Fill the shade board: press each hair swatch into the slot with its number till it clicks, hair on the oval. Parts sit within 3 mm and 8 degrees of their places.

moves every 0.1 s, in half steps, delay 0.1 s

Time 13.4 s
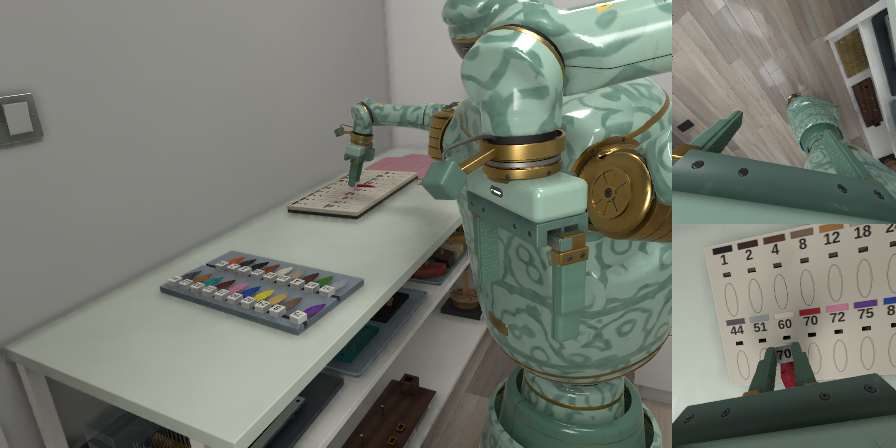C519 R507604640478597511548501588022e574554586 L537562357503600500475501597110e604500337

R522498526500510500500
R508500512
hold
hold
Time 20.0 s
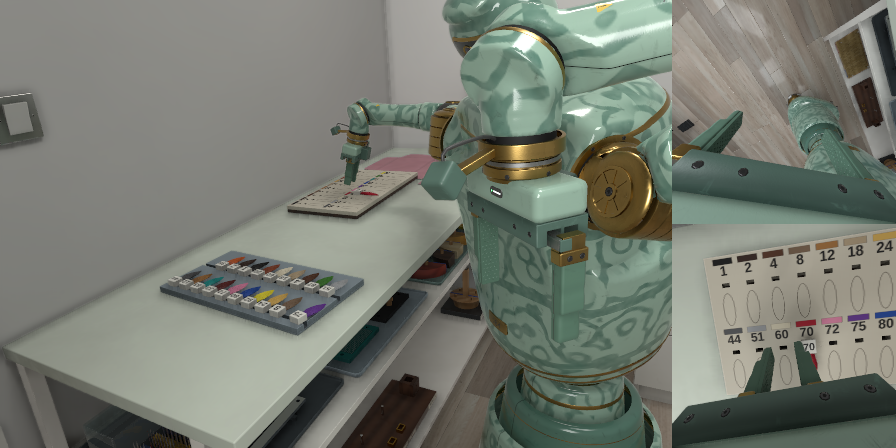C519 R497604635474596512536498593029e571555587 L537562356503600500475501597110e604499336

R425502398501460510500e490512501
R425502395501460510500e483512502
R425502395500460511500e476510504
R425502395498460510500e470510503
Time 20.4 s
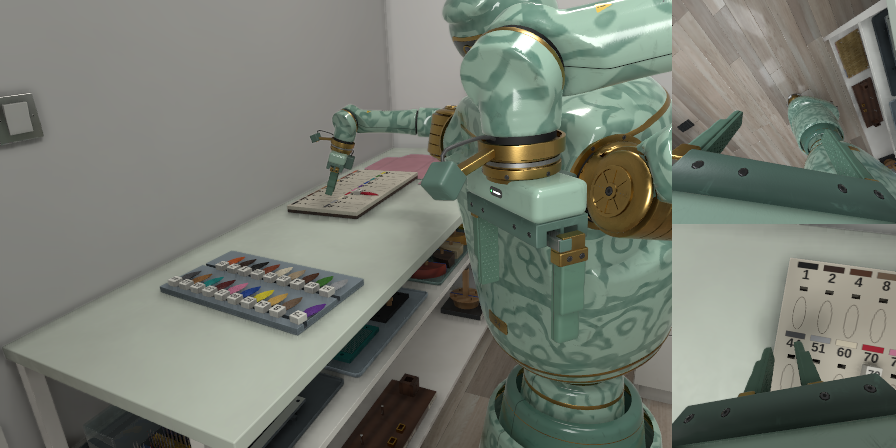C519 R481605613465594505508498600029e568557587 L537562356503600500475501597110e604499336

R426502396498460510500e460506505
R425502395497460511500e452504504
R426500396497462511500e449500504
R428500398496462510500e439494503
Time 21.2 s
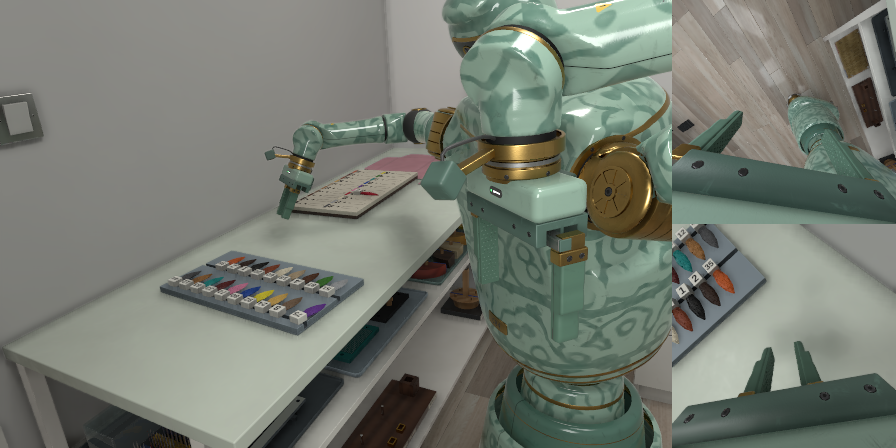C519 R450606569457588478452499588029e543555588 L537562356503600500475501597110e604499336

R429500396493462507500
R429500396491462508500
R433500404491464508500
R440500411493466507500
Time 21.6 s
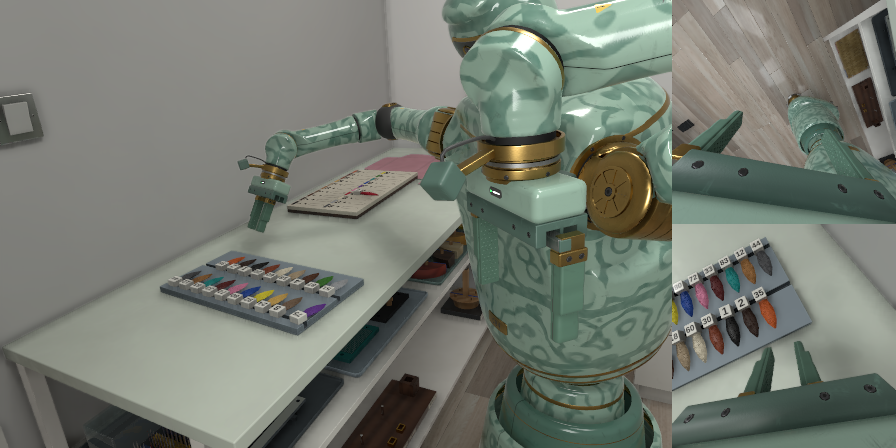C519 R435606547462584462430500571029e524549582 L537562356503600500475501597110e604499336

R454500431494474506500
R467498454496482504500
R484498477
R495498491
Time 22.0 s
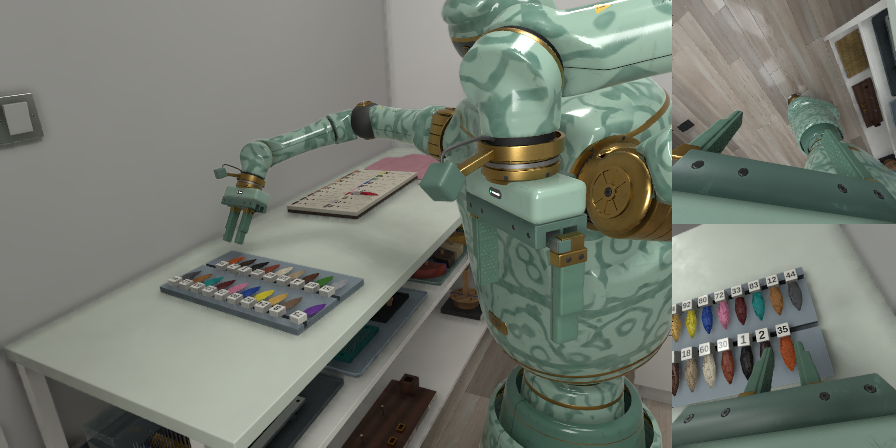C519 R426607534467582453419501558029e513547576 L537562356503600500475501597110e604499336

R500500500501500501500
hold
hold
hold
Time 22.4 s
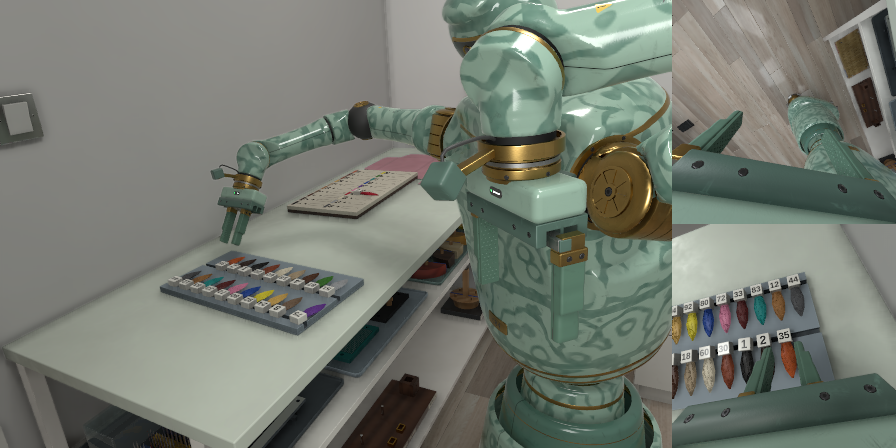C519 R426607534466582453419500558029e513547576 L537562356503600500475501597110e604499336

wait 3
R501498501
R503498503
hold
hold
R500500497
R493504490
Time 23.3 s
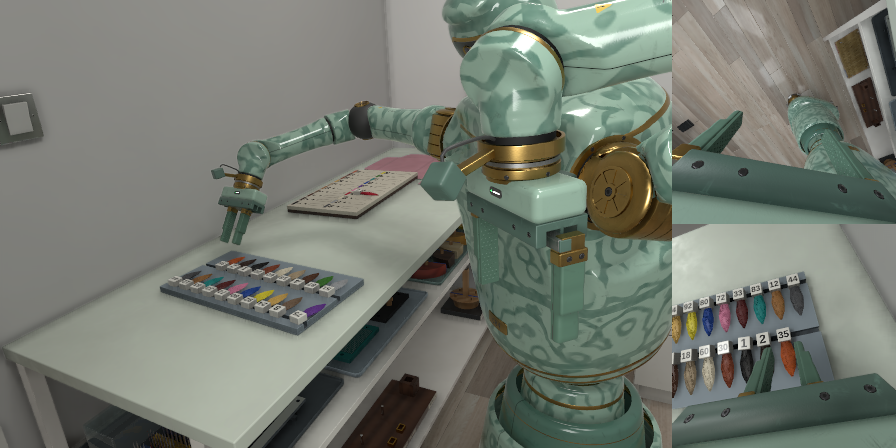C519 R426607534466582453419500558029e513547577 L537562356503600500475501597110e604499336

R486510480
R477520470499500501500e469498479
R474526464e461500474
R481530474e472504479
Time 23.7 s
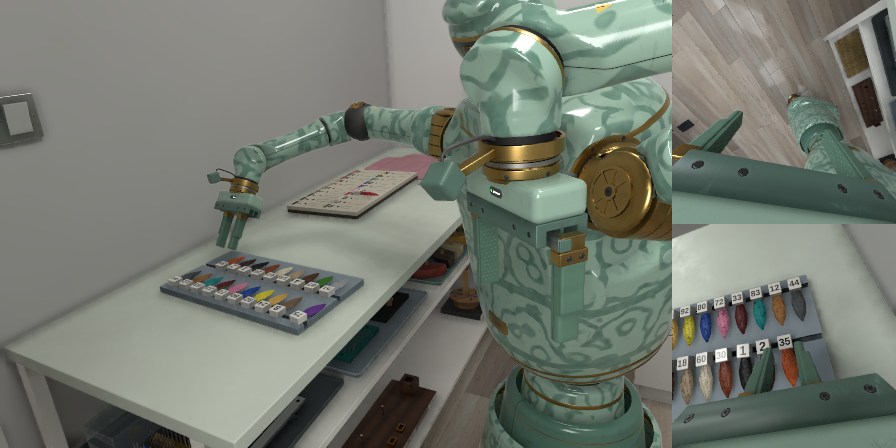C519 R422610529466581452418500558029e508547573 L537562356503600500475501597110e604500336

R493534490500500500500e486506488
R500530500e492510494
R501522501
hold
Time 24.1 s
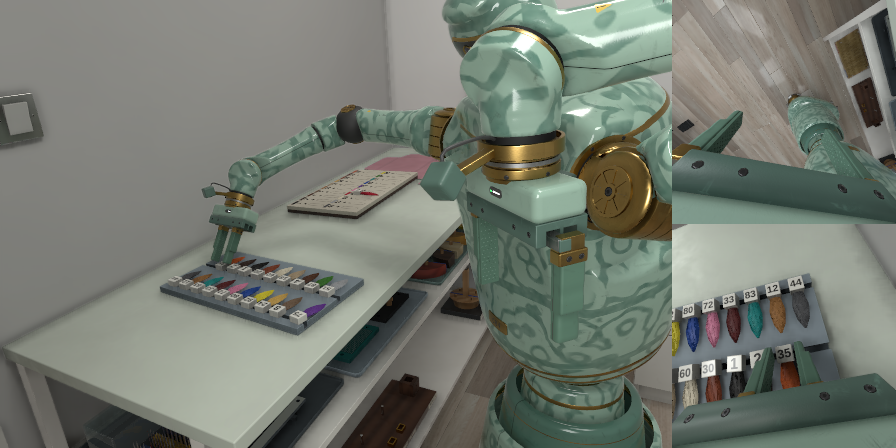C519 R421617527467581452418500558029e505549571 L537562356503600500475501597110e604499336

R500502500
hold
hold
R501498499500500500471
hold
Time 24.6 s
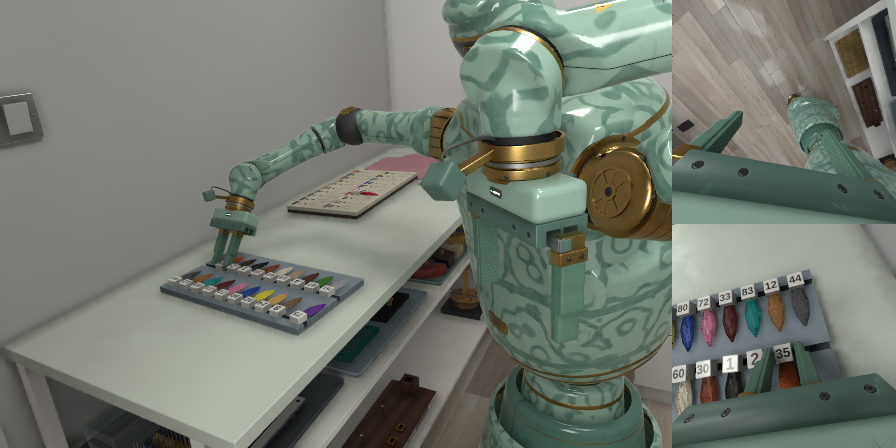C519 R420618527466581452418500558029e505549571 L537562356503600500475501597110e604499336

R501498501
hold
hold
R500486500
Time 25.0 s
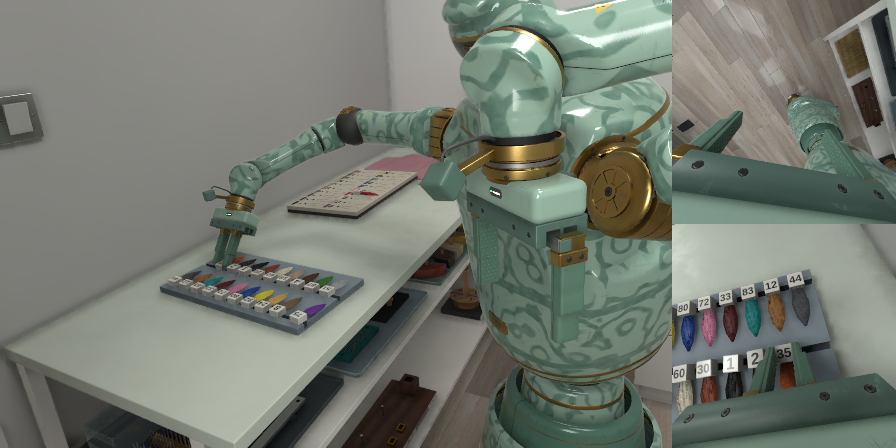C519 R421617527466581452418500558022e505549571 L537562356503600500475501597110e604499336

R501470501
R507448510500502500500
R515436524500508500500
R531454559500518500500
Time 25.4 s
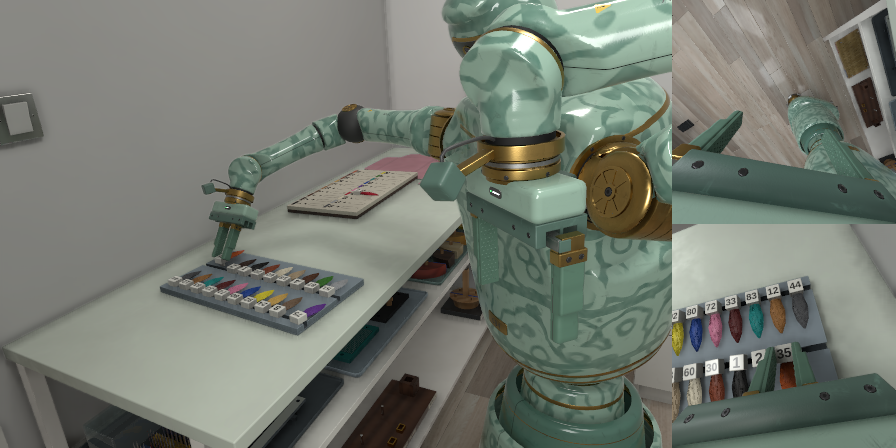C519 R421610528466581453419500559022e509547574 L537562356503600500475501597110e604499336

R549480592499530499500
R557496609499536499500
R557498612500536500500
R555498610500534500500
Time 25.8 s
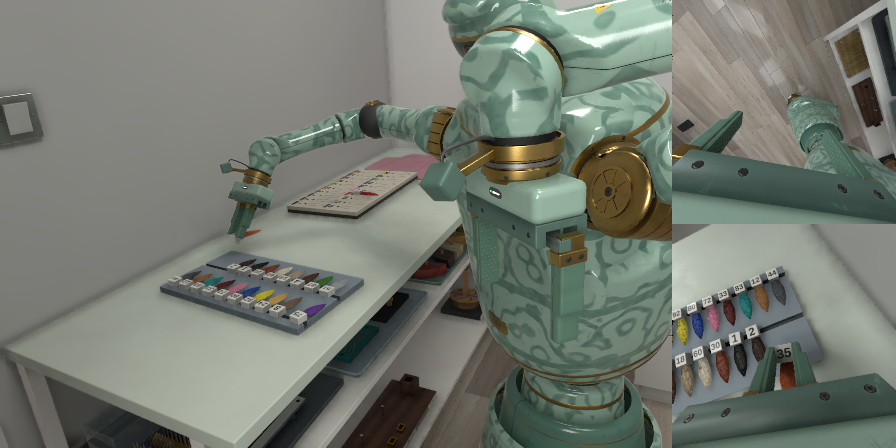C519 R431605547456581461434500575022e528550584 L537562357503600500475501597110e604499336

R557496612499536499500
R558498610499536499500e584530516
R557498612500536500500e580530512
R557498612501536499500e572526506
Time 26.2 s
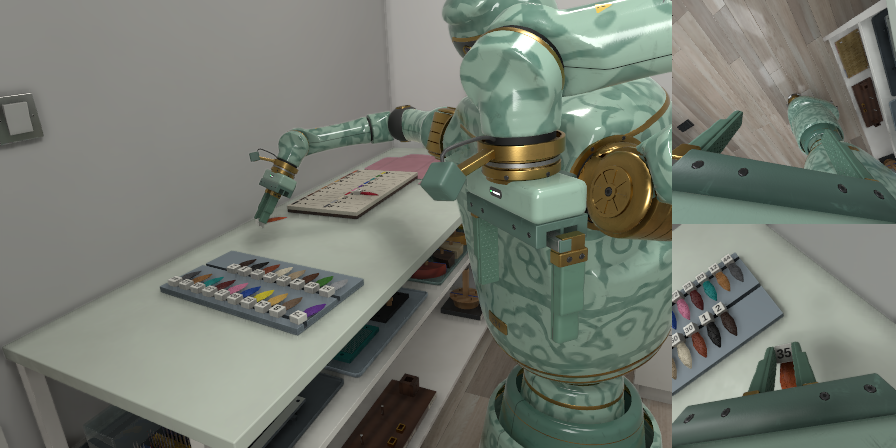C519 R443605571447581474456501590022e546556588 L537562356503600500475501597110e604500336

R557498612501536499500e566518503
R557498612500536500500e561514500
R558498613500536500500e554512499
R558496613500536500500e545510496
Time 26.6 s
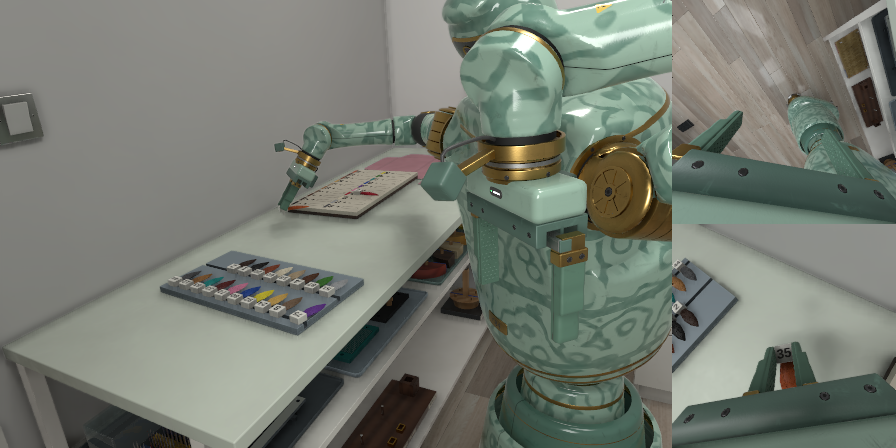C519 R455604595442581488481500598022e559560588 L537562356503600500475501597110e604500336

R558498613501536499500e537506495
R558496613500536500500e530500497
R559498612500536500500e523504498
R559498612500536500500
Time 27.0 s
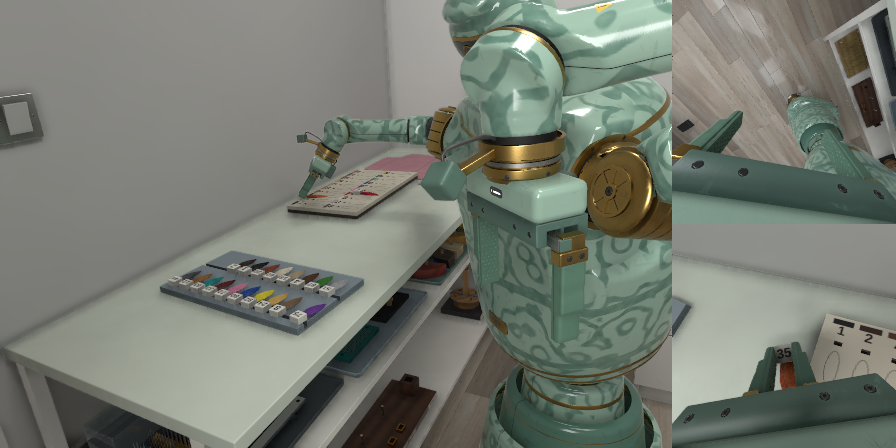C519 R468603619441581504507501600022e566561587 L537562356503600500475501597110e604500336

R559496612501536499500
R561496613501536499500
R559496612501536499500e493498501
R555498605500534500500
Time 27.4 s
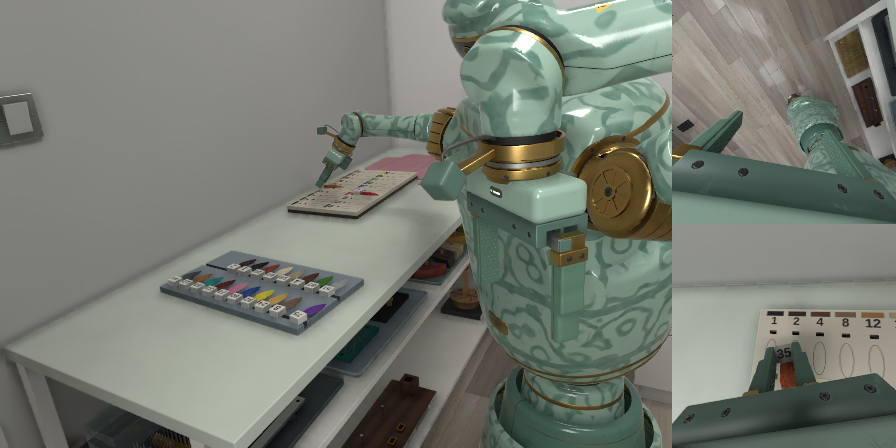C519 R481602643445581518533501595022e567560587 L537562356503600500475501597110e604500336

R546498592500530500500
R534496567503522500500
R520496542503514500500
R509498519
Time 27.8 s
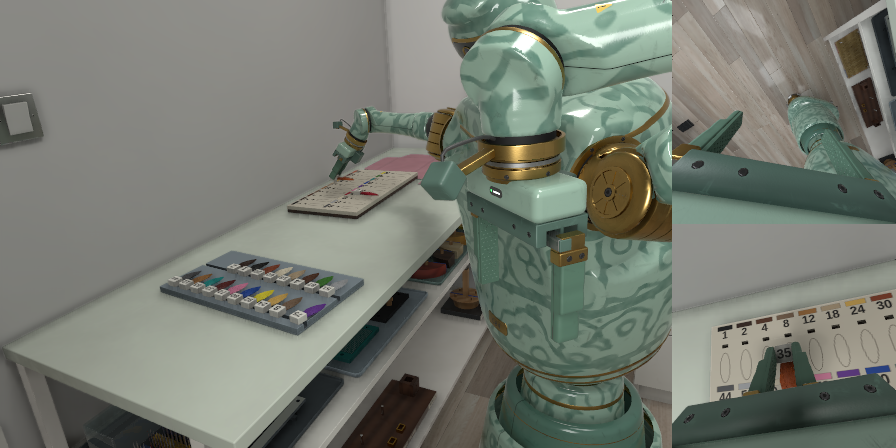C519 R490602660449581529550500587022e563559588 L537562356503600500475501597110e604500336

hold
hold
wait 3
R499498499
hold
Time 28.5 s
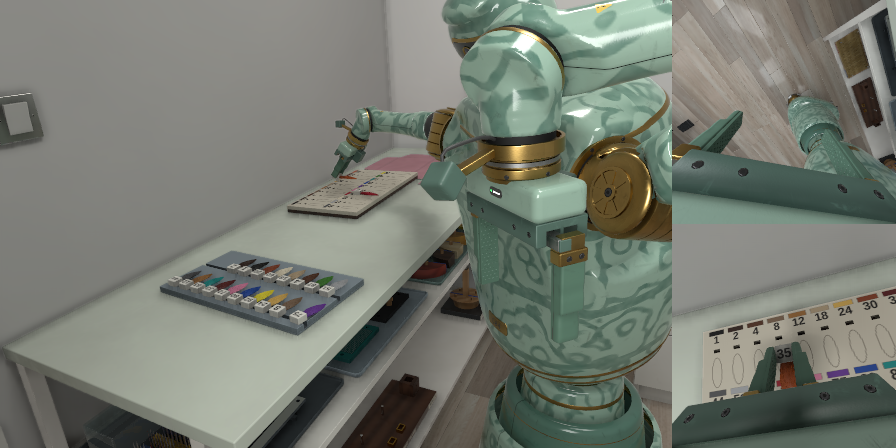C519 R491602661450581530551500586022e563559588 L537562356503600500475501597110e604500336

hold
hold
B499499500
B495495500
R500500500500502500500 B490490500
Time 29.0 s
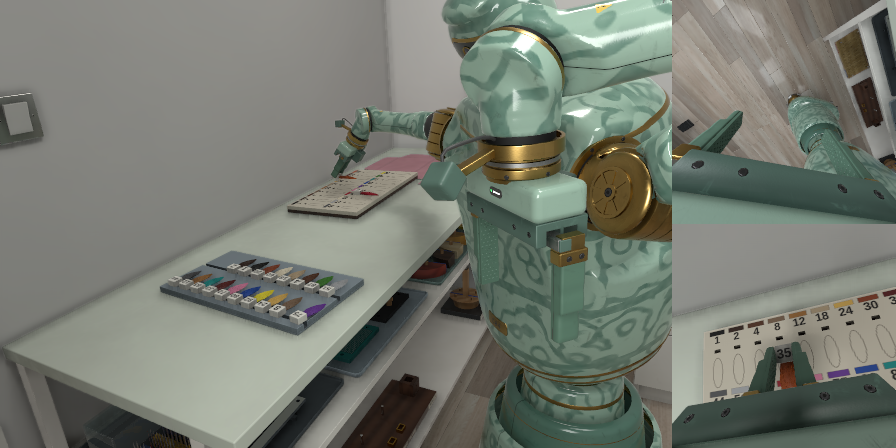C519 R491602661450581530551500586022e564559589 L537562357503600500475501597110e605500337

B484484500
B479480500
B475476500
B471472500
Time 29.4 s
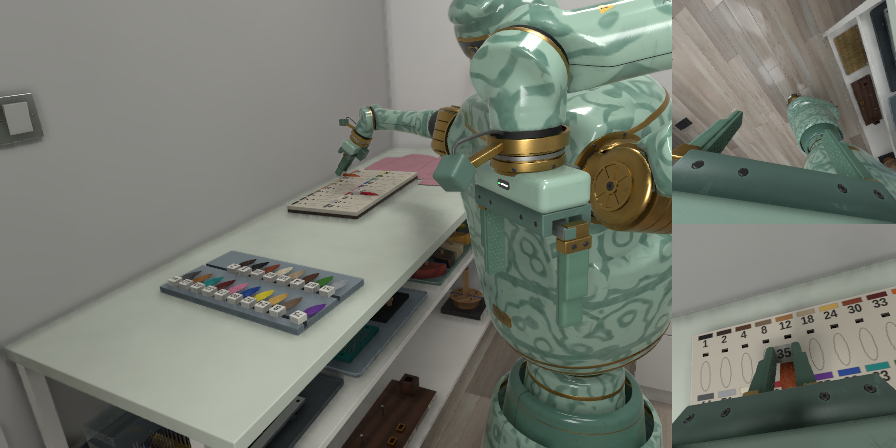C519 R496602670450581530552500586022e570559599 L542562365503600500475501597110e611500347

B469469500
B467467500
B466466500
B465466501
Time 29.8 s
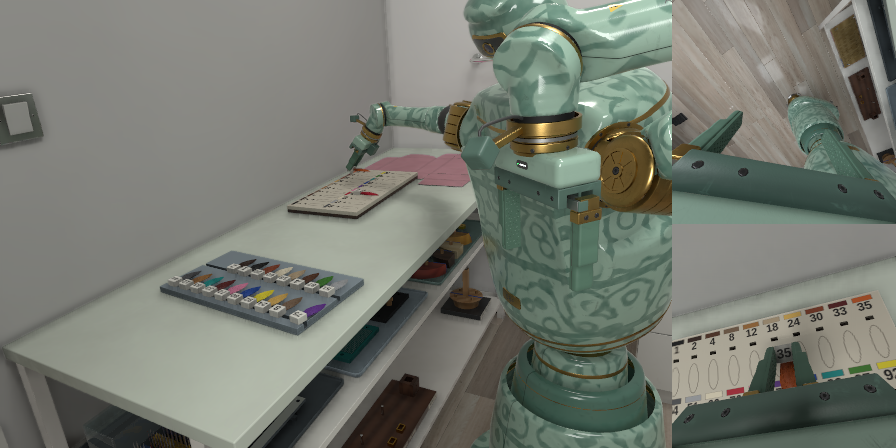C519 R506602686450581530552500585022e580559615 L552562382503600500475501597110e621500364

B466467501
B468469500
B471471500
B474474500
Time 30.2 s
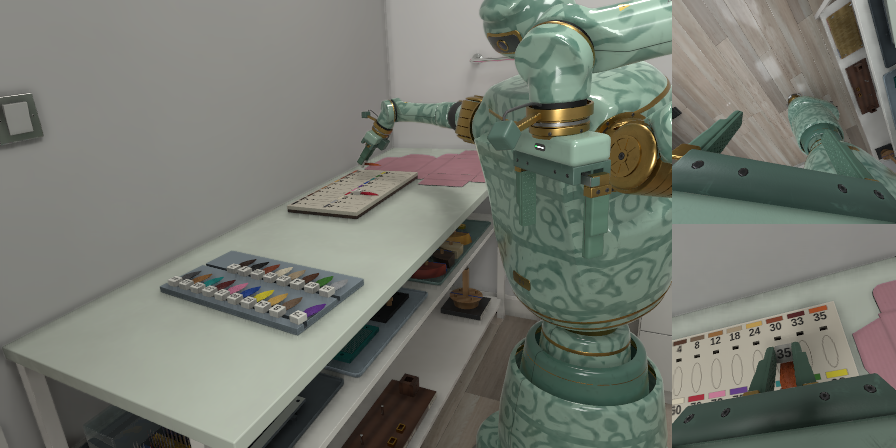C519 R516602703450581530552500586022e590559631 L563562398503600500475501597110e631500380

B478478500
B482483500
B488489500
R500498497 B494494500
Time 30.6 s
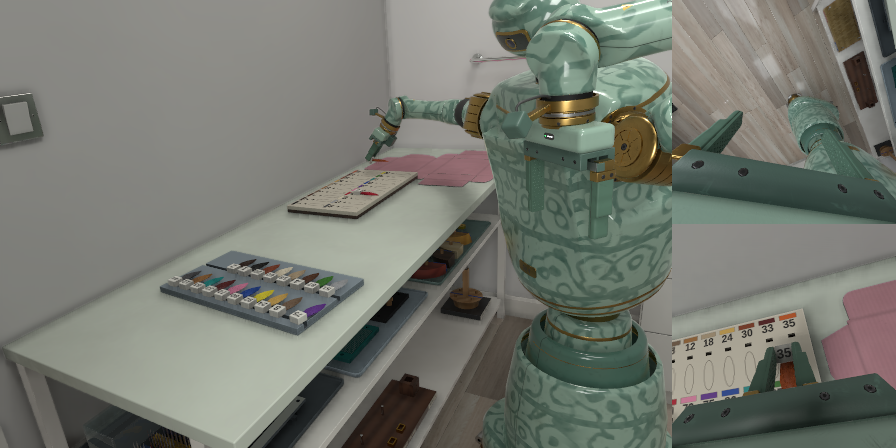C519 R522602713450581530552500586022e595559641 L569562409503600500474501597110e637500389

hold
hold
hold
hold
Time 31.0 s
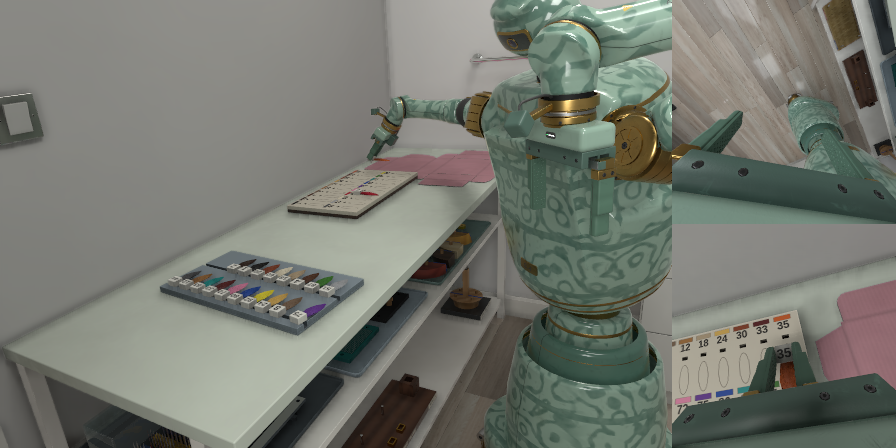C519 R523602714450581530552500586022e596559641 L570562410503600500474501597110e637500390

hold
hold
R491504505
R481510512501500499500
R467518520
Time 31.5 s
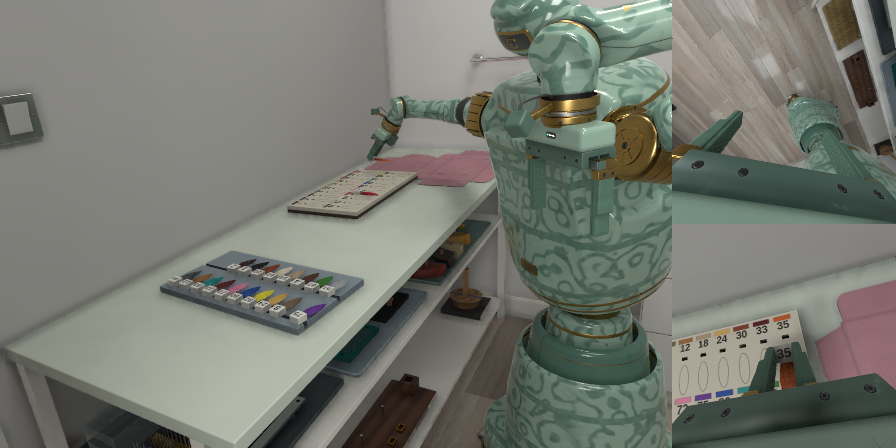C519 R522603715450581530552500586022e593559642 L570562410503600500474501597110e637500390

R460524524504500499500
R468524519
R487522510
hold
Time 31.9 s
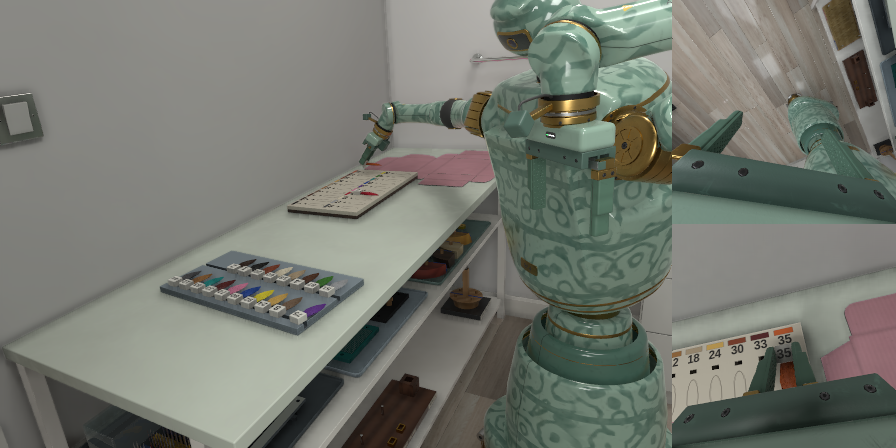C519 R515608719451581532551498586022e582559641 L570562410503600500474501597110e637500390

R501504501
R500500500
hold
hold
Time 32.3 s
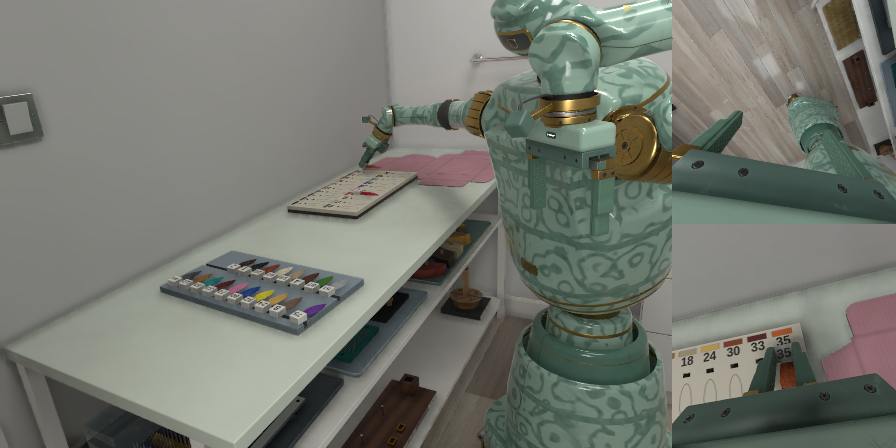C519 R515609719451581532551498586022e582559641 L570562410503600500474501597110e637500390

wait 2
R501504499
R501508499
R501510499
R501510499
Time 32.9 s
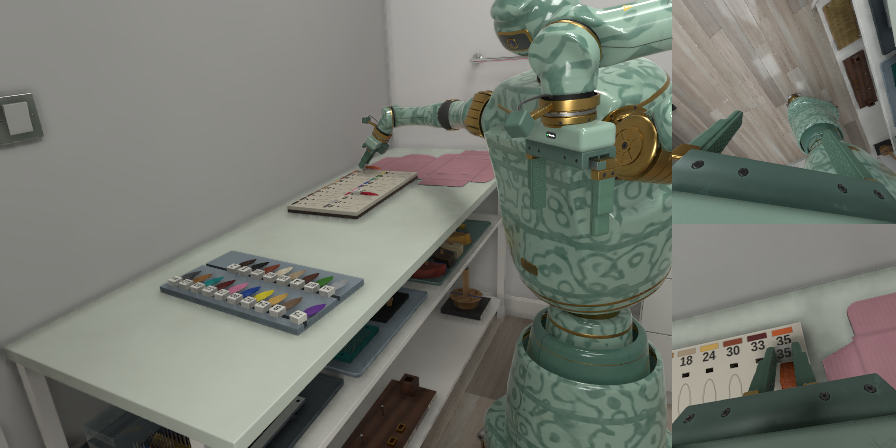C519 R515610719451581532551498586022e582560641 L570562410503600500474501597110e637500390

R500512500
R500514500
R500518500
R501524499
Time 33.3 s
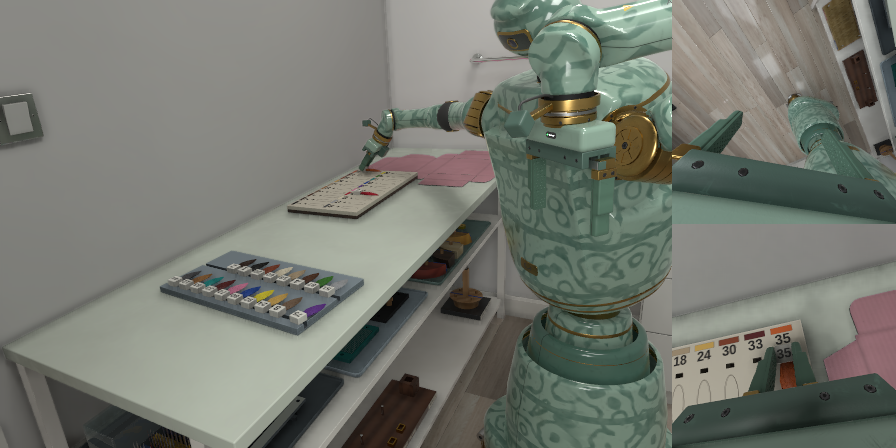C519 R515613719451581532551498586022e581561641 L570562410503600500474501597110e637500390

R500532500499502499500
R501540501
R501542501
hold
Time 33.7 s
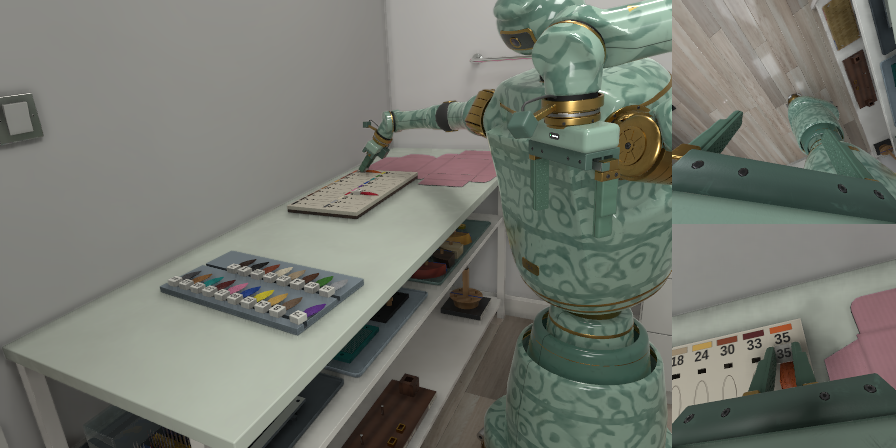C519 R515614719450580532552498585022e579561641 L570563409503600500475500597110e637500390

hold
R503530500
R503518500
R501508499
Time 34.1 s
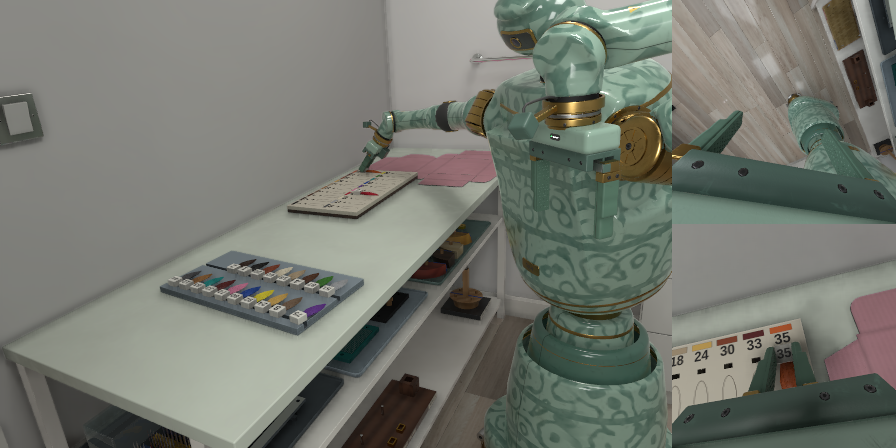C519 R515614719450580532552498585022e581561641 L570563409503600500474501597110e637500390

R500496497
R500494497
hold
hold
